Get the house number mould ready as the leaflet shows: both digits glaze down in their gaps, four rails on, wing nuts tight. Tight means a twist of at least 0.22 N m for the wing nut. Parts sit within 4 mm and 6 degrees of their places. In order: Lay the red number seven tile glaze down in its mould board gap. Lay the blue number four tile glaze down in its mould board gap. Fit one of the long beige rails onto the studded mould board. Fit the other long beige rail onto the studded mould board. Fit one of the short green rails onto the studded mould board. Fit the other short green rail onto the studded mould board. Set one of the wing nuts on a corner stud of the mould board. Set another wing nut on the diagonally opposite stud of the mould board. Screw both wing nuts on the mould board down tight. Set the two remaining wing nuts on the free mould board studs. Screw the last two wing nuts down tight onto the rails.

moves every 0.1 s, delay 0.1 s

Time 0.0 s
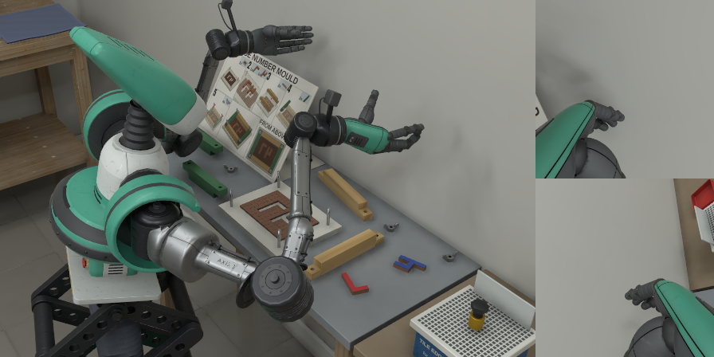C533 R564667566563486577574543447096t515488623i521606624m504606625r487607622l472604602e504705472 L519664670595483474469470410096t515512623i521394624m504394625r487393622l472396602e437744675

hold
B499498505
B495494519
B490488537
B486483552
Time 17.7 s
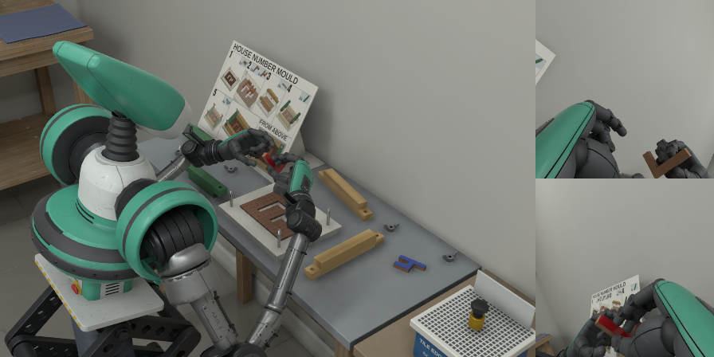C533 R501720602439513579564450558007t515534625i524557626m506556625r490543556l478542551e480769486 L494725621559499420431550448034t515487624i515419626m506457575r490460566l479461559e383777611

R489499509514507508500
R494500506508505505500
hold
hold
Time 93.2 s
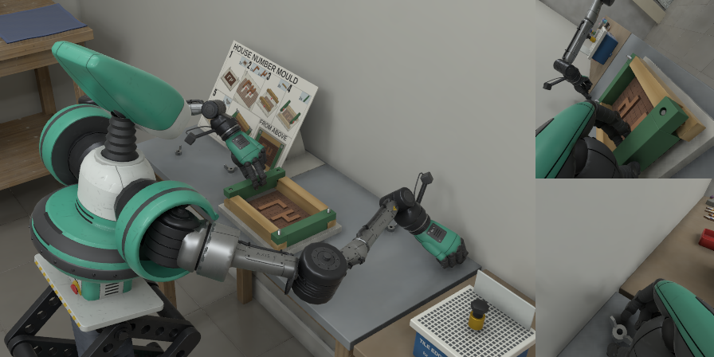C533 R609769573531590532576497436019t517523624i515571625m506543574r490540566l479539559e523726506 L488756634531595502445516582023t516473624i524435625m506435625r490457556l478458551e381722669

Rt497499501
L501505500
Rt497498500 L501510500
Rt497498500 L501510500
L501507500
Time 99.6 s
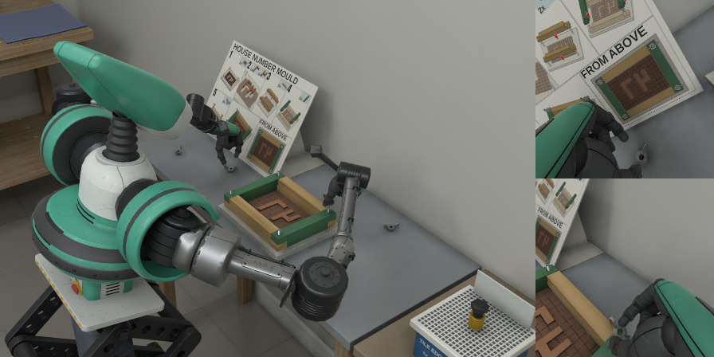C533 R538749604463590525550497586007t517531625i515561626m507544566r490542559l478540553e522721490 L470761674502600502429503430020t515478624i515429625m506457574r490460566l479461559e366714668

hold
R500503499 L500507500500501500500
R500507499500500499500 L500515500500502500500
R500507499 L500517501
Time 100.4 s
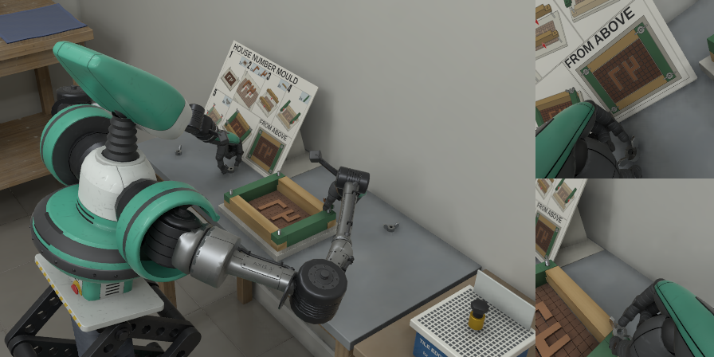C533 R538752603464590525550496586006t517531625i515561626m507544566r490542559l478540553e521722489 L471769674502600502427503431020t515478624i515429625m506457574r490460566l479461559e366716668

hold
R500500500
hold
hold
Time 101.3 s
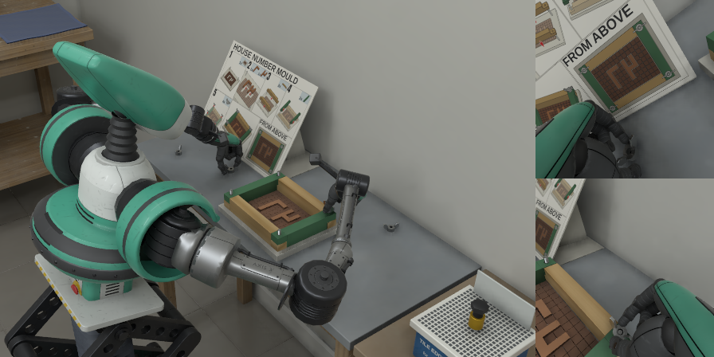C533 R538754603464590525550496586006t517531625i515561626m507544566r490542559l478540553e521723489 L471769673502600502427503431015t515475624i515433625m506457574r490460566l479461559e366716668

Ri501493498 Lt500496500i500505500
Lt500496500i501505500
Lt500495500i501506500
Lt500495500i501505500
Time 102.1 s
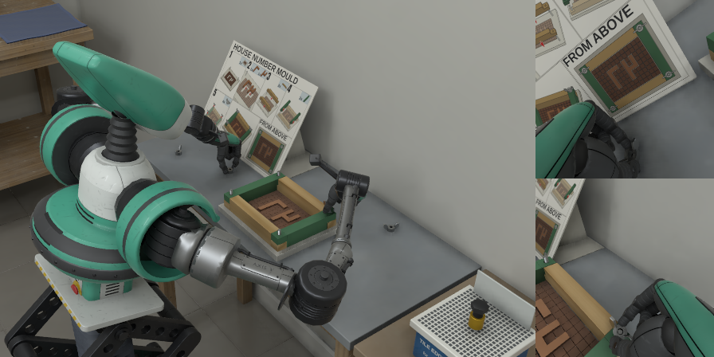C533 R538754603464590525550496586006t517531625i515561626m507544566r490542559l478540553e521723489 L471769674502600502427503431008t515471625i516441626m506457574r490460566l479461559e366716668

Lt501487496i502511496
Lt501487496i502512496m500500497r500500497
L500498500t501487497m500500497r500500497l501500498
L500488500500502500500m500500497l501499498
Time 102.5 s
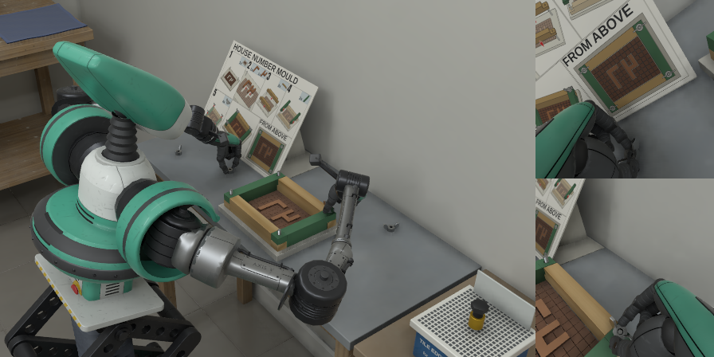C533 R538754603464590525550496586006t517531625i515561626m507544566r490542559l478540553e521723489 L470769674502600502427503431006t515470624i517441626m506457570r490460562l479461556e366716668

L500476498500506500500m500500497r500500497l501499498
L501468491500512500500i501512496m500500497r500500497l500500498
L502465483500516500500
L502467474500518500500m500500497r500499498l500500498
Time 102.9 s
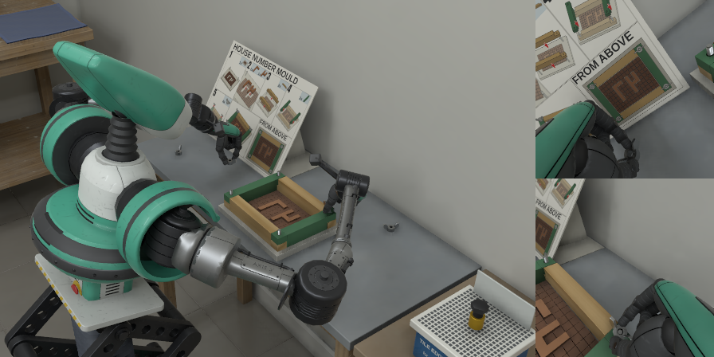C533 R538754603464590525550496586006t517531625i515561626m507544566r490542559l478540553e521723489 L471757670503600502417503444006t515470624i516441626m506456567r491460559l479460554e364713667

L502472466500519500500
L503477460500519500500m500500497r499499498l500499498
L503481455500518500500
L503485453500518500500
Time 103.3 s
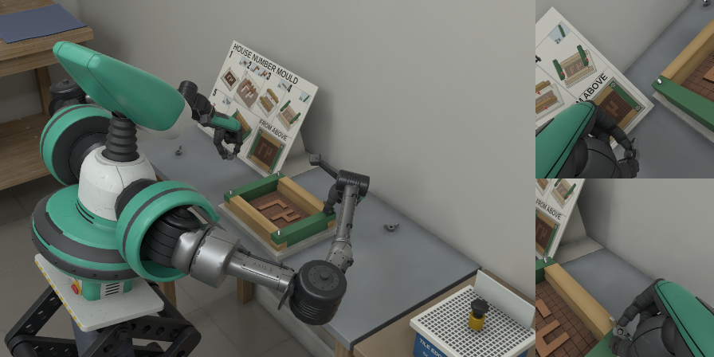C533 R538754603464590525550496586006t517531625i515561626m507544566r490542559l478540553e521723489 L472747653503600502405503469006t515470624i516441626m506456564r490459557l479459552e366712668

L503489453499518500500m500499499r500498499l500499499e511499504
L504494454499519500500
L503498457500519500500
L503502462500518500500
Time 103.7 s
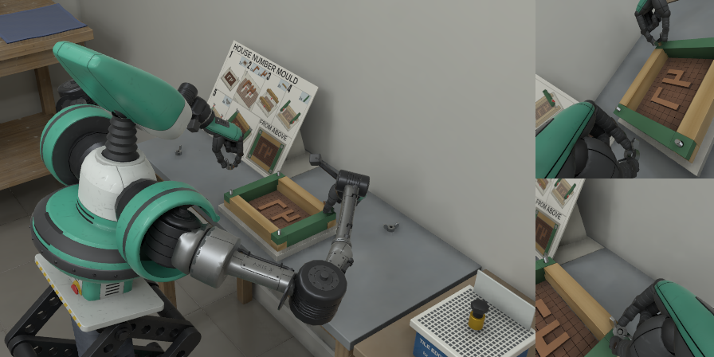C533 R538754603464590525550496586006t517531625i515561626m507544566r490542559l478540553e521723489 L473744634503600501400503497006t515470624i516441626m506455563r490457556l478458551e372712670

L502506469499518500500
L501510479499518500500
L501512487500516500500
L500508494500509500500
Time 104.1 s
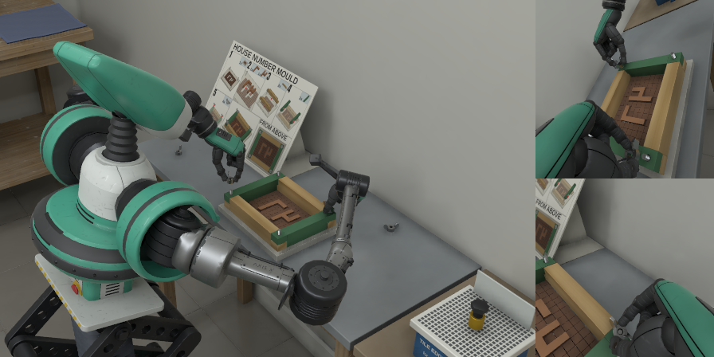C533 R538754603464590525550496586006t517531625i515561626m507544566r490542559l478540553e521723489 L473748624503600500403503522006t515470624i516441626m506455563r490457556l478458551e376715670

hold
L500500500
L500500500499500500500
hold
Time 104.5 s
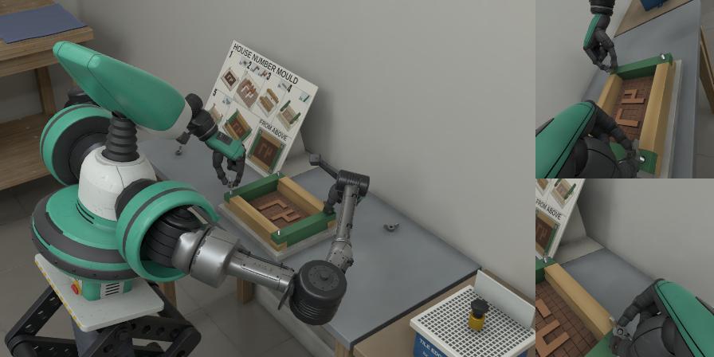C533 R538754603464590525550496586006t517531625i515561626m507544566r490542559l478540553e521723489 L473748623503600500403503525006t515470624i516441626m506455563r490457556l478458551e375715670

hold
L500504500
L500508501
L500507501
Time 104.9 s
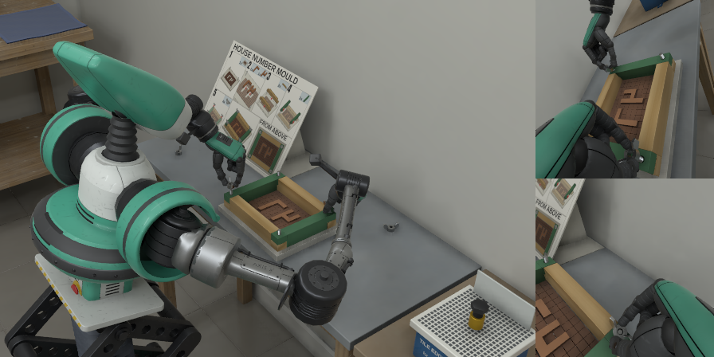C533 R538754603464590525550496586006t517531625i515561626m507544566r490542559l478540553e521723489 L473750623503600499403503525006t515470624i516441626m506455563r490457556l478458551e375716670

L500505501
L500504500
L500504500
hold
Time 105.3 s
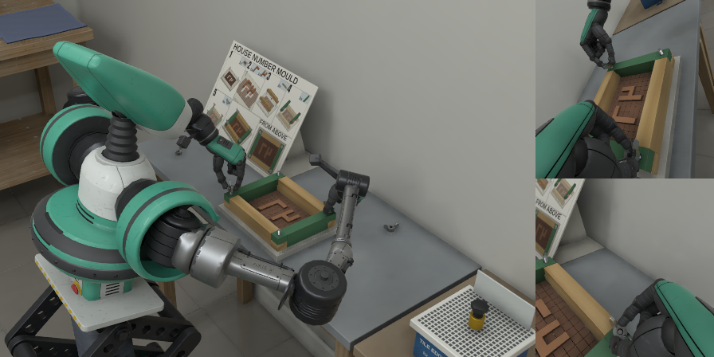C533 R538754603464590525550496586006t517531625i515561626m507544566r490542559l478540553e521723489 L474752624503600499403503525006t515470624i516441626m506455563r490457556l478458551e374716670

hold
hold
L499503499
L499505499
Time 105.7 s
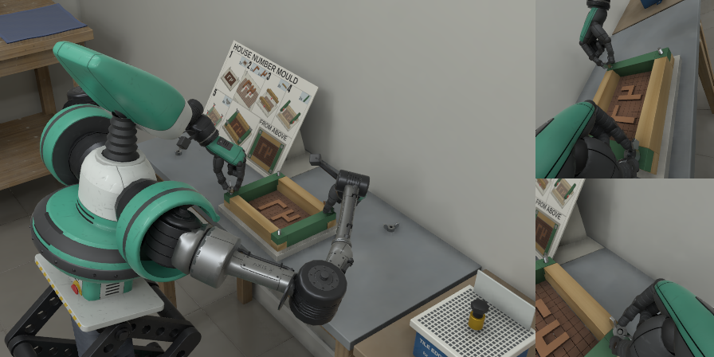C533 R538754603464590525550496586006t517531625i515561626m507544566r490542559l478540553e521723489 L473753624503600499403503525006t515470624i516441626m506455563r490457556l478458551e374717670

L500504500
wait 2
Rt500502499i501497499 Lt501494499i501506498
Rt500499500i500499500 Lt500501500i500501500
Ri500501500 Li500499500
Rt500498500i499502500 Lt500501500i500498500
Rt500498500i500502500 Lt500502500i500498500
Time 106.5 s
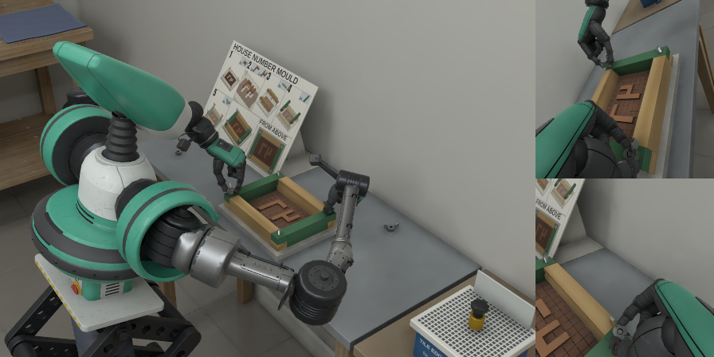C533 R538754603464590525550496586008t517530625i515562626m507545566r490542559l478540553e521723489 L474754623503600499403503525009t514471625i516440626m506455563r490457556l478458551e374717669

Rt500497500i500503500 Lt500503500i499497500
Rt500499500
Rt499500500m500499503r500500502l500500502 Lt501500500i499497500m500500502r500502502l500501501
Rm500498504l500500503 Lt501498500m500501507r500502506l500502505
Rm500499504l500500503 Lm500500505r500500505l500501504
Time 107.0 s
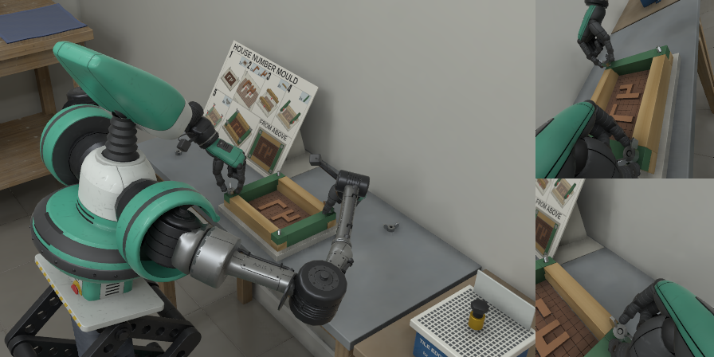C533 R538754603464590525550496586011t516528625i515565626m507544568r490542560l478540554e521723489 L474754624503600499403503525013t515473625i515436626m506455564r490459557l478459551e374717669

R499500500498500497500t499501500m500499503r500500502l500500503 L500498499501500504500m500500503r500501504l500500505
R498499501493500493500r500500502 L501495499502500511500m500502504r500500502l501501504
R498498502490499491500m499500502r500500502 L501494499503511512500m500502504r500500502l501501504
R499498503489499490500i500499499m499500502r500500502l501500501 L500496499503530507500m500501504r500500502
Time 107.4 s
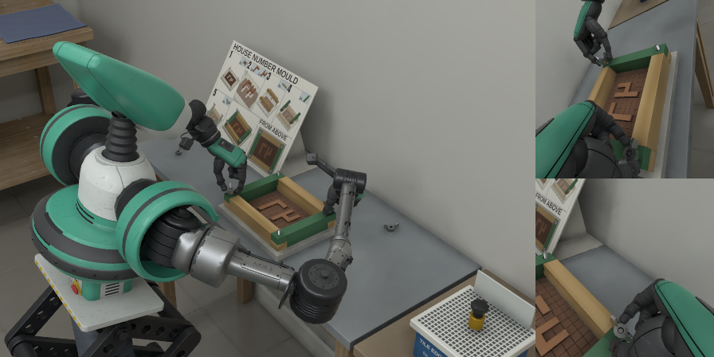C533 R538754603470594519550499587010t515529625i515565626m507542572r490542562l478540558e522721492 L473753623493600501404493527011t515472625i515435626m507457570r490459562l478460557e382718670

R498498502488499489500m500501502r500500502 L499498499502543502500r500500502
R497497502488500489500 L499499499500546500500m500499502r500500502
R497498502488500489500m500501501r500499501l500499501 L499500499500547500500r500500502e522504499
R498499502488499489500r500499501 L500500499500548499500
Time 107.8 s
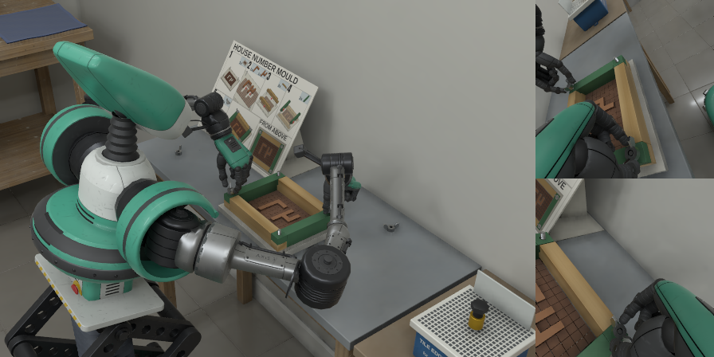C533 R537753604485599502550506586010t515529625i516565625m507543574r490542564l479540558e524718499 L473752623493599508437489577011t515472625i515435626m507457573r490459565l479461559e390719670

R499499502491510492500 L499500499500548500500
R500498500495529497500r500499501 L499501499500547500500i500501499
R500498499498542499500l501500500e502495519 L499501499500547500500t499499500
R500499499500547500500 L499500499500548500500i500501499e534499493
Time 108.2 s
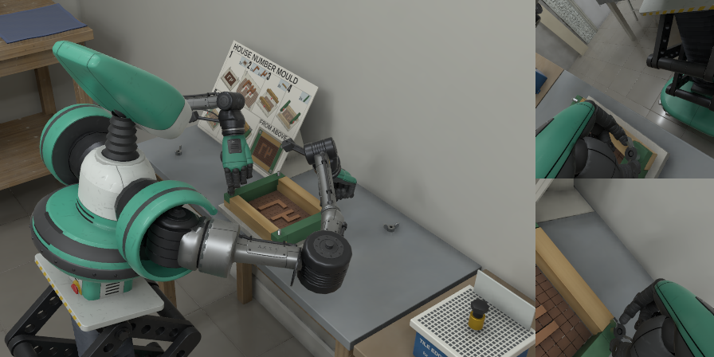C533 R538753604492599493572511569010t515529625i516565625m506543574r490540566l478539559e525716507 L473752623501599510503490599011t516472625i515435626m507457574r490459566l479461559e403722668

R500500500500547500500 L499495500500533500500t498498499
R500499500499547500500 L500486500501506500500
R499499499499547500500e496499535 L500485500501492500500
R498500499499547500500e496487533 L500491500
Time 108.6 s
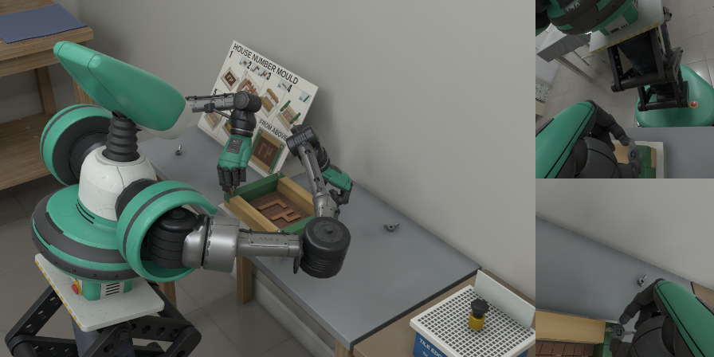C533 R538753604489599500599511506010t515529625i516565625m506543574r490540566l479539559e524715520 L473749623504599510535490593010t515471624i515436625m507457574r490459566l479461559e409720667

R499501499499547500500e496474531 L500497500500498500500
R500500499499548500500e494467531 Lt501501500
R500500499500548500500e491467530
R500499499500547500500e489469528
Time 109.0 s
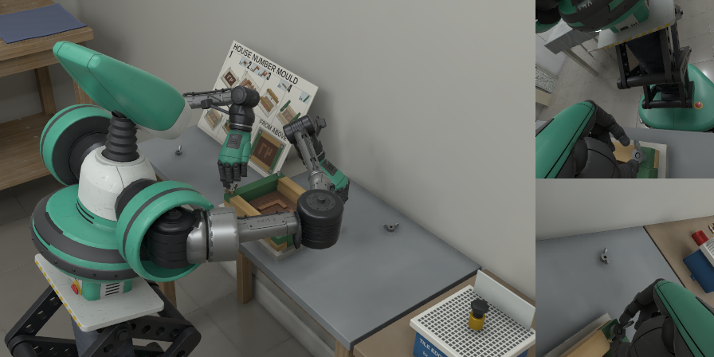C533 R537753604492599506579511440011t514528625i516565625m506543574r490540566l479539559e522703533 L473747623503599510532490594010t515471624i515436625m507457574r490459566l479461559e408719667

R500494499500532500500e491473519
R500486500500507500500e495474505
R501484500500483500500i499500500e498470492
R501490500500466500500t502501499e501473482
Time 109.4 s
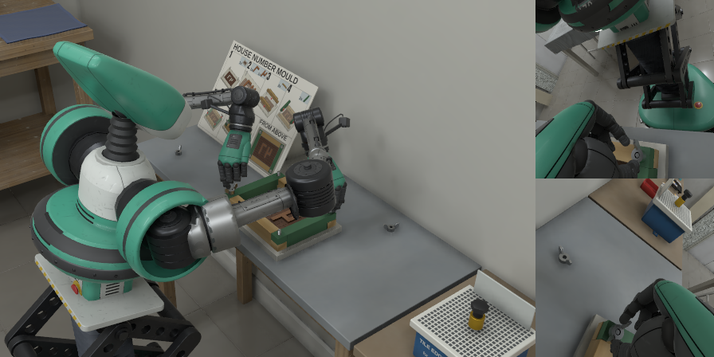C533 R538749604494599509557511419011t514528625i516565625m506543574r490540566l479539559e519691536 L473747623503599510532490594010t515471624i515436625m507457574r490459566l479461559e409719667

R500497500500459501500e505485476
R500499500500457501500t500499500
R500499500500466500500t499499500
R500498500500484499500
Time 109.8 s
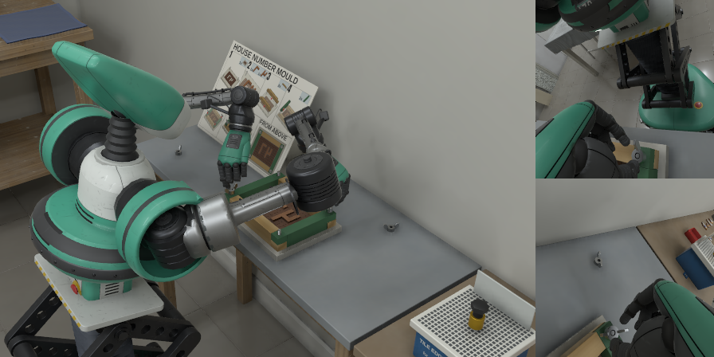C533 R538748604490599504593511464010t515529624i515565625m506543574r490540566l479539559e522687525 L473747623503599510532490594010t515471624i515436625m507457574r490459566l479461559e408720667

R499500500500496500500
hold
hold
R503499502499501493500t500494500i500506500 L498499500494500502500t500507500i500493500
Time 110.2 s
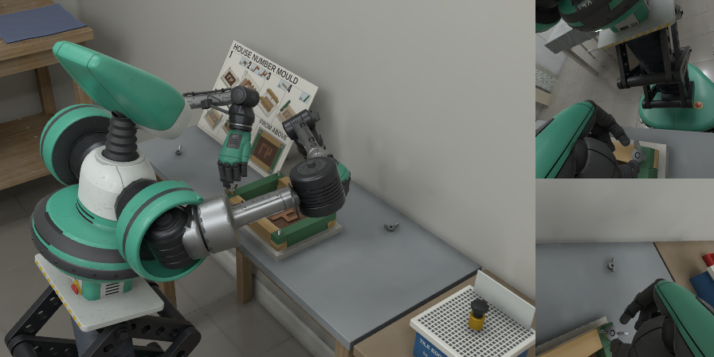C533 R537748604490599503595511472011t515528624i515565625m506543574r490540566l479539559e522687525 L473747623503599510532490594010t515471624i515436625m507457574r490459566l479461559e408719667

R505500504497500488500t500491500i500509500 L495498499488500504500t500509500i500490500
R505504503497500491500 L495503498491500503500
R505508500 L497509497
R503511498 L499511496
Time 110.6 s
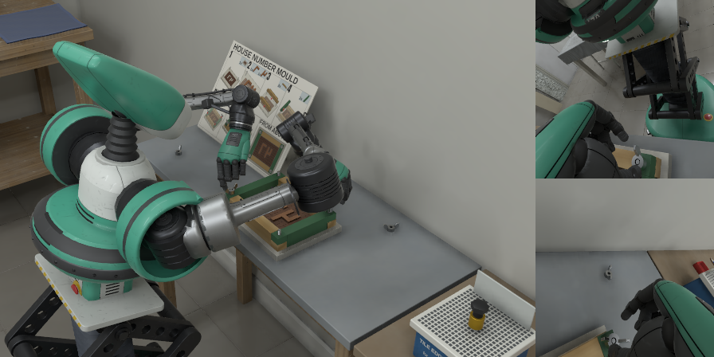C533 R540749605501600499596498472023t515520624i515573625m506544574r490540566l479539559e521687528 L471748622499600499532502595023t515479624i515426625m507457574r490459566l479461559e407722667

R502510499e500502502 L501510498
R505506505e498500507 L507506498
R510501510 L513502496
R515500506 L513500490
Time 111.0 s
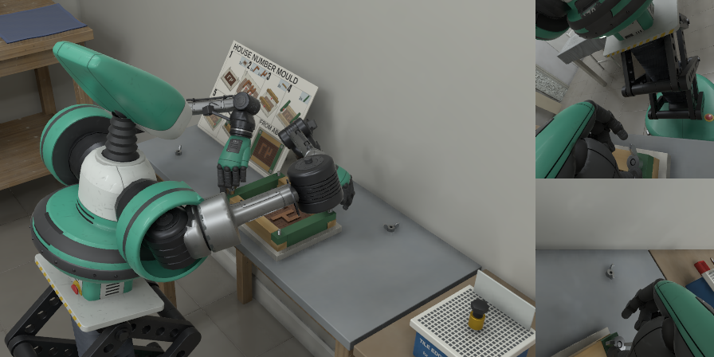C533 R542752606501600499596499471026t513518624i515574625m506544574r490540566l479539559e520688530 L473752621499600499532501595024t517480624i515426625m507457574r490459566l479461559e409723666

R518500499t502502500 L509500483
R517500490t503504500 L501499480t497500500
R512500485 L493499481t496498500
R505500482t501506500 L487499486
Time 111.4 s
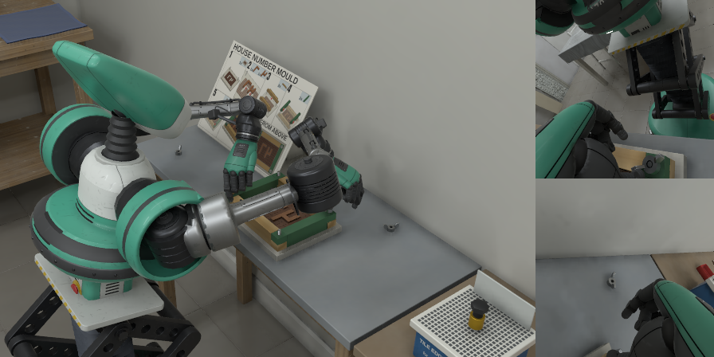C533 R548753605501600499596499471028t516516624i515574625m506544574r490540566l479539559e522688527 L475752615499600499532501595028t516484624i515426625m507457574r490459566l479461559e412724665

R498500481t500506500 L482499492499500500500t498495500
R491499483t498505500 L481500500t501494500
R486499487 L482500507t503493500
R482500493t496500500e500495496 L486500514t505495500e483495506
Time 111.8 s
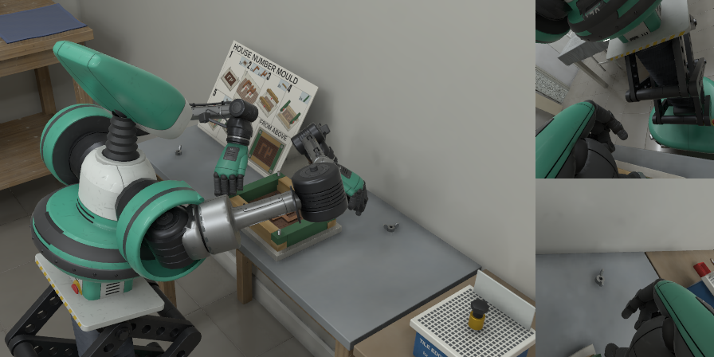C533 R547753597501600500596499471021t519523624i515574625m506544574r490540566l479539559e523688520 L469752613500600498532502595025t510482624i515426625m507457574r490459566l479461559e406725667

R481500500t495498500 L492500518t506497500
R482500508t496496500 L501500520t506501501
R486500514t497495500 L508500518t505503501
R493500518t499493500 L514501513t503505501
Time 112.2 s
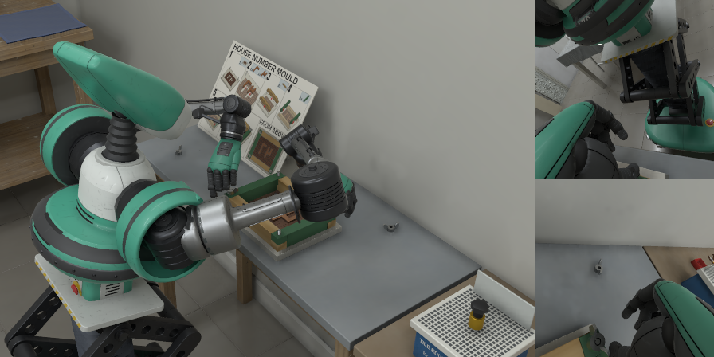C533 R540753598501600500596498471019t514524624i515574625m506544574r490540566l479539559e522687524 L467752620499600498532502595018t516474624i515426625m507457574r490459566l479461559e403723668

R500500519t500494500 L518501507t501507501
R507500517t502494501 L519501498t499508501
R513500514 L517500491t497507500
R517500508t504498501 L512500485t496506500
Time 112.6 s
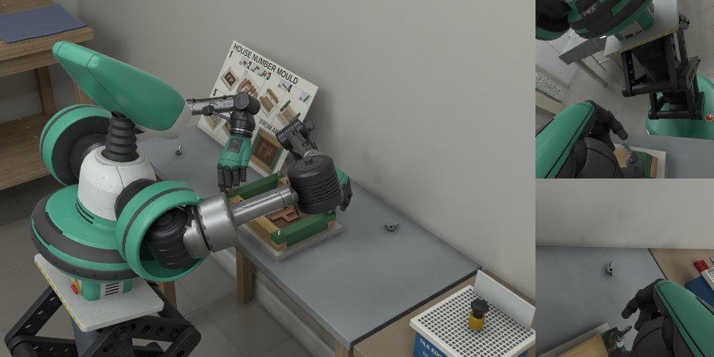C533 R540753606501600499596499472027t511517624i515574625m506544574r490540566l479539559e521688530 L474752621499600498532502595023t520480625i515426625m507457574r490459566l479461559e410724666

R518500501t505501500 L506500482t494503499
R517500493t505503500e502499493 L498499481
R515500487t505505500e503498489 L491499482t494497499
R509500483t503507499e504498483 L485499487t496494500
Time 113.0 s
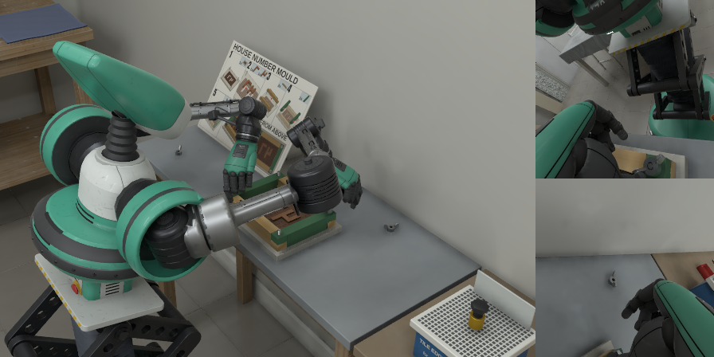C533 R548753605501600499596499472031t515513625i515574625m506544574r490540566l479539559e521688528 L475752614499600498531502595032t515488624i515426625m507457574r490459566l479461559e411725665

R502500481t501508499e504498481 L482500494t498492500
R495499482t498508499e503497483 L481500503t501491500
R488499484t497506499e502497486 L483500509t504491500
R483500490t495503500e501498492 L488500515t506493500
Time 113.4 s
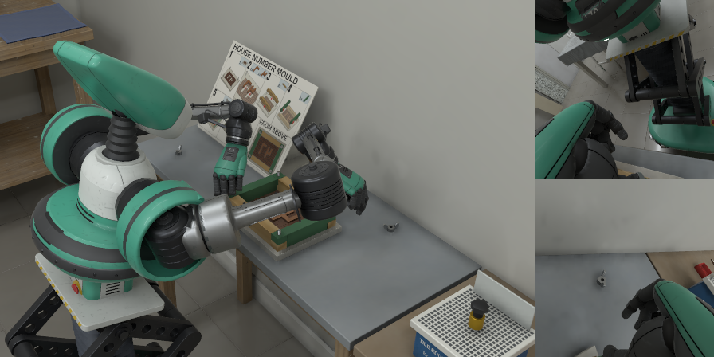C533 R548753598502600500596499471023t520521624i515574625m506544574r490540566l479539559e523687521 L468752613500600498532502595027t508483624i515426625m507457574r490459566l479461559e405725667

R481500497t494500500e500499499 L494500518t508495500
R481501505t495497501e499500506 L502501520t507500500
R484500511t496495501e497498512 L510501518t506503500
R492500516t497494501 L515500510t504506501
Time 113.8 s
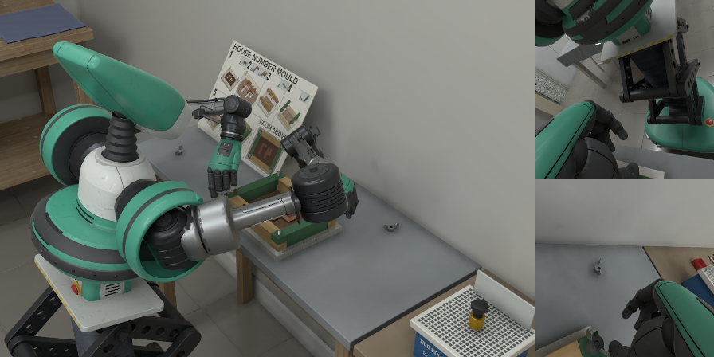C533 R540753597501600500596499471019t514525624i515574625m506544574r490540566l479539559e522687523 L467752620499600498532502595017t516473623i515426625m507457574r490459566l479461559e403724668

R498500517t499494500 L516500502t501507501
R500500511t501494500 L511500499t499508501
Rt503495500 L505500500t497507501
Rt504496501 L501500500t495507501
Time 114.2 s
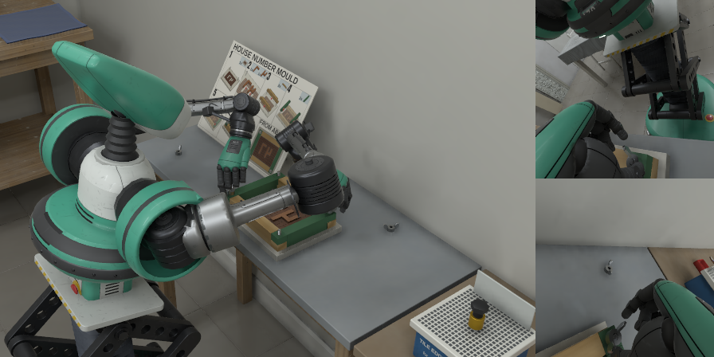C533 R539753603501600499596499471024t511519624i515574625m506544574r490540566l479539559e521687527 L472752622499600498531502595022t520478624i515426625m507457574r490459566l479461559e407724666

Rt505498501 Lt494505500
Lt494504500
Rt505500500 Lt494502500
hold
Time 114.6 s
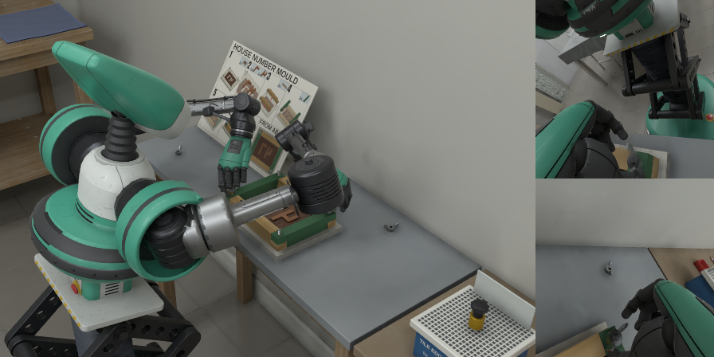C533 R539753603501600500596499472026t513517625i515574625m506544574r490540566l479539559e521687527 L472752622499600498531502595027t517483625i515426625m507457574r490459566l479461559e407724666

Rt504500500
Lt496500500
Rt503501500 Lt497499499
hold
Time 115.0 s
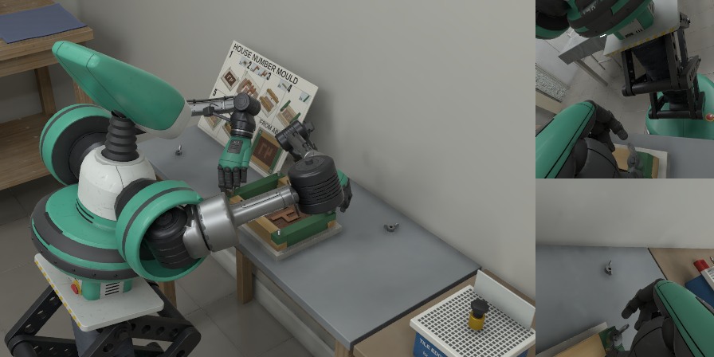C533 R539753603501600500596499472026t515518624i515574625m506544574r490540566l479539559e521687527 L472752622499600498531502595027t515483625i515426625m507457574r490459566l479461559e407724666

R503500504 L505500498t497499499
R506500511t503502500 L511500494t498498500
R512500512 L512500489
R517500507 L507500484
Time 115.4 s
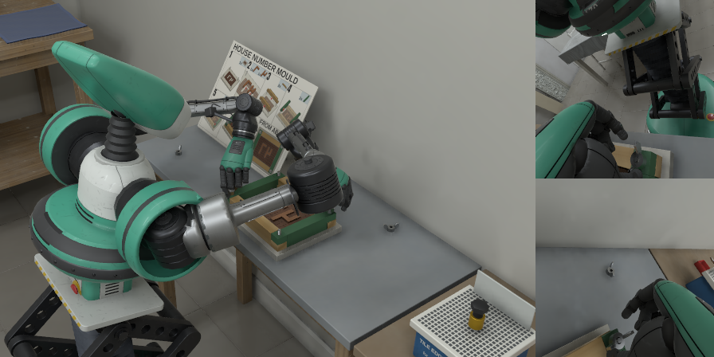C533 R541753606501600499596499472026t515518624i515574625m506544574r490540566l479539559e521688530 L475752620499600498531502595026t514483624i515426625m507457574r490459566l479461559e411724665

R518500500 L500500482t498497500
R517500492t502503500 L493499482e499499501
R513500486t501504500 L488499486t499495499
R507500482t500505500 L484499492
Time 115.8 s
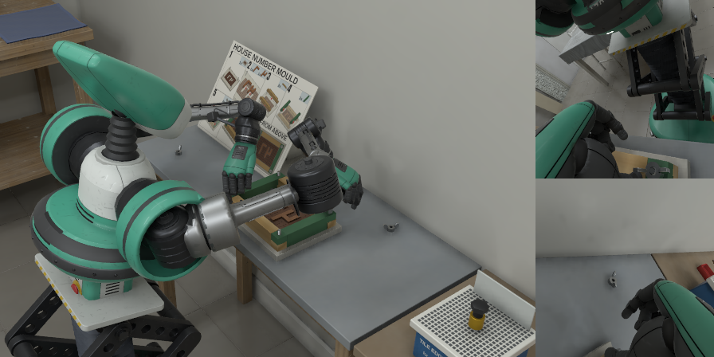C533 R548753605501600499596499471027t518517625i515574625m506544574r490540566l479539559e522689527 L474752613499600498532502595028t512484625i515426625m507457574r490459566l479461559e411724665

R499500481t498505500 L482500499t502494499
R492499482e502494484 L482500505t503495500
R487499486t495503499 L486500511t505496500
R482500492t494501499 L490500516
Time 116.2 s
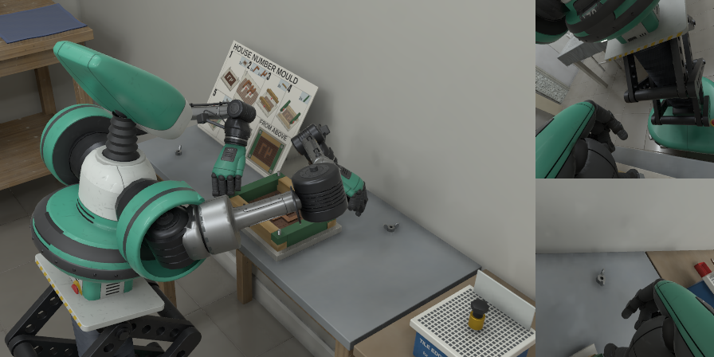C533 R547753598502600500596498471021t519522625i515574625m506544574r490540566l479539559e523687521 L467752614500600498532502595022t511478624i515426625m507457574r490459566l479461559e404724667

R480501500t494498499 L497500519t506501501
R482500508t495496500 L504500519t505503501
R487500514t497494501 L511501515t504505501
R493500518t499493501 L516501510t502507501
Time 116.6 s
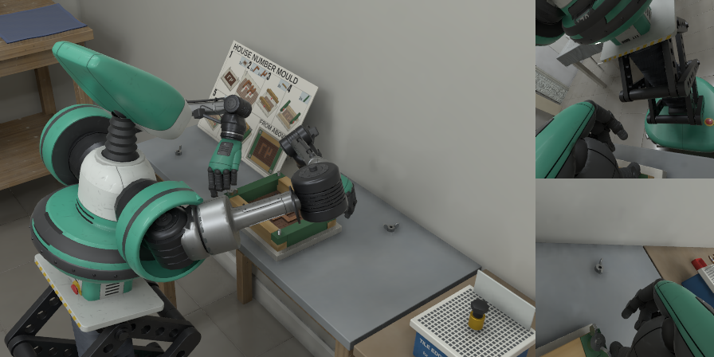C533 R540753598501600500596498471019t513524623i515574625m506544574r490540566l479539559e522687524 L467752621499600498532502595018t517475624i515426625m507457574r490459566l479461559e403724667

R499500519t501493501 L518500503t500508501
R507500518t502494501 L518500497t498507501
R513500513t504496500 L515500490t496506500
R517500507t505498500e498499505 L511500484t495504500e513498496
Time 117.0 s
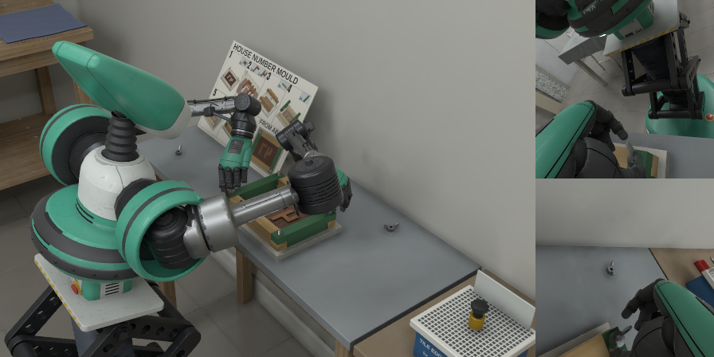C533 R541753606501600499596499472027t510517624i515574625m506544574r490540566l479539559e521689530 L474752621499600498531502595025t520481625i515426625m507457574r490459566l479461559e410724666

R519500500t506501500 L504500482t494502500
R518499493t505504500 L497499482
R514500486t504506500 L491500484t495496499
R508500482t502507500 L486500487t496494499
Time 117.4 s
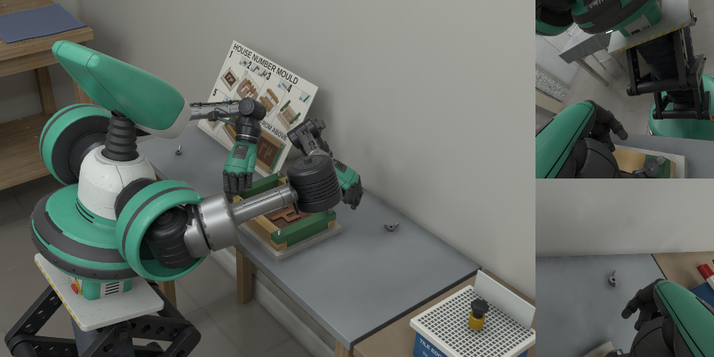C533 R548753605501600499596499472031t516513625i515574625m506544574r490540566l479539559e521689528 L475753614499600498531502595032t515488625i515426625m507457574r490459566l479461559e411724665

R500500481t500508500 L483500494t498492499
R493500482t498508499 L482499501t501491499
R487499485t496506499 L483499508t504491499
R482499491t495504499 L486499513t506493500
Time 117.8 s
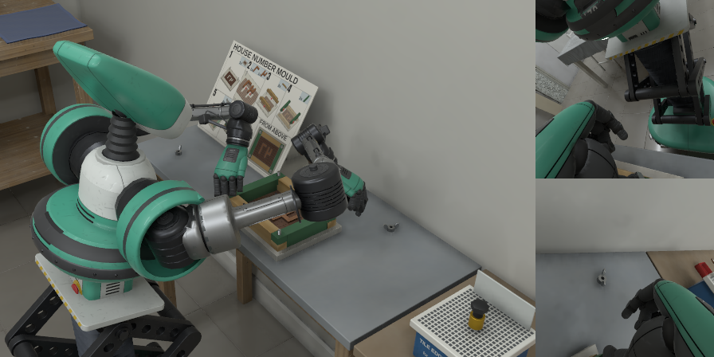C533 R548754598501600500596499471022t520522624i515574625m506544574r490540566l479539559e523688521 L468753613500600498532502595026t509482624i515426625m507457574r490459566l479461559e405725667

R480500499t494500500e499497502 L492500517t507496500
R481500507t495497501e497495509 L500501519t507500501
R486501513t496495501 L507501518t506503501
R492500518t498493501 L513500514t504505501
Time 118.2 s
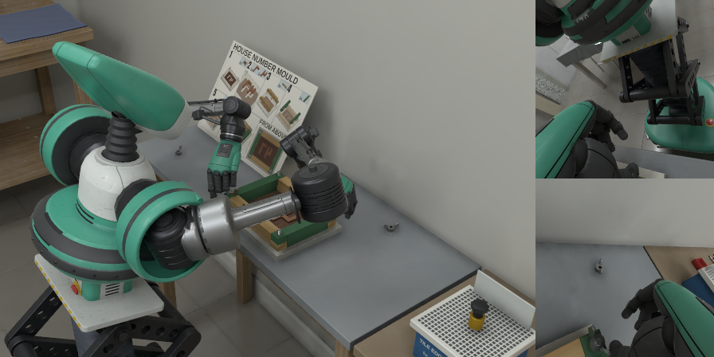C533 R540753598501600500596498471018t514525624i515574625m506544574r490540566l479539559e522687524 L466752620499600498532502595018t515474623i515426625m507457574r490459566l479461559e402724667

R499501519t500493501 L509501505t501507501
R506500518t502493501 L499500497t499508501
R506500509 L495493494t498508501
R501499497t505497500 L497482496t497504501
